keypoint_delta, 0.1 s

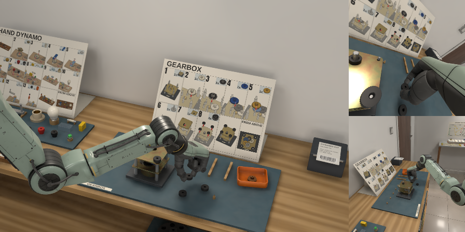R 93 1027 1292, 1 100 1, 79 -2 61, 10, tips 20 36 148, 21 75 150, 8 54 76, -14 51 68. Camera 1944, 2 53 85, 100 -4 0

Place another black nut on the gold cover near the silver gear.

R497496503508500506493500494t501514496i502486496m500499500r500499500
